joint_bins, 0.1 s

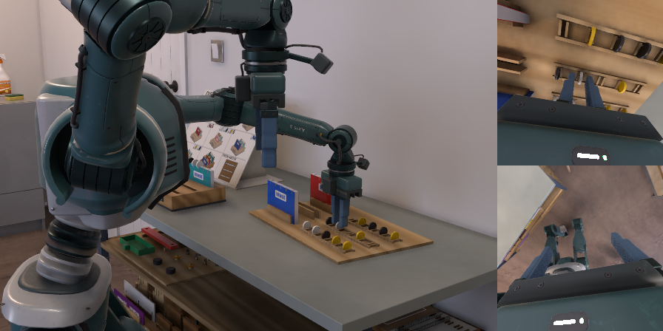R joints -13 133 49 124 -40 87 -123, 290 -200 338, 0 0 -100, 0 -100 0, 110. L joints 84 52 -97 77 -92 78 49, 528 362 35, 0 1 -100, 41 -91 -1, 20. Torso joints 358. Base. Camera 203 -1163 546, 6 97 -23, 100 -6 0

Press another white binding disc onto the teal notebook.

128 128 128 128 128 128 128 255 128 128 128 128 128 128 128 47 128 128 128 128
